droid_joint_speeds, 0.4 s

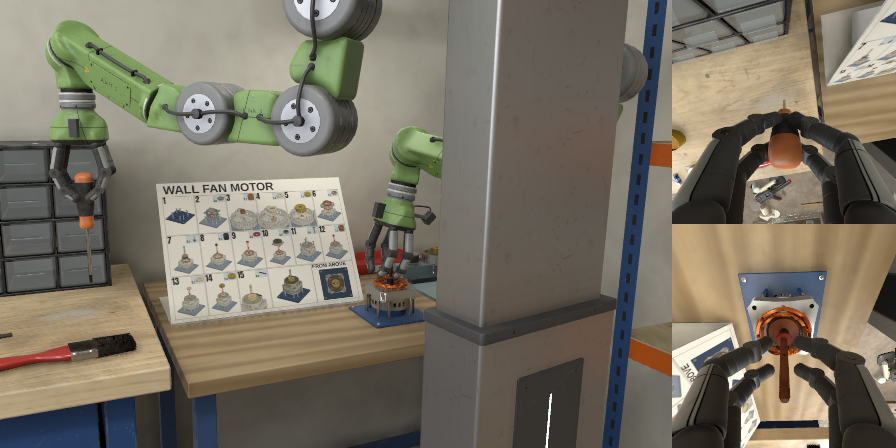R joints -21 -59 67 93 50 -116 -111, 295 -65 100, 3 22 -98, -99 14 0, 22, tips 18 -19 146, 18 19 146, -18 19 146, -18 -20 147. L joints 34 9 71 36 110 160 143, 484 473 269, 0 0 -100, -38 -93 0, 7, tips 19 12 145, 18 -11 146, -18 -10 146, -18 12 146. Torso joints 838. Base. Camera -663 665 423, 83 -53 -19, -54 -84 1

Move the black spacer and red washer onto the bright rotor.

[0.00, 0.06, -0.09, -0.05, -0.06, 0.11, -0.07, 0.82, 0.000, 0.000, 0.000, 0.000, 0.000, 0.000, 0.000, 0.000, 0.000, 0.000, 0.000, 0.000, 0.00, 0.00, 0.00, 0.00, 0.00, 0.00, 0.00, 1.00, 0.000, 0.000, 0.000, 0.000, 0.000, 0.000, 0.000, 0.000, 0.000, 0.000, 0.000, 0.000, 0.000, 0.000, 0.000, 0.000]
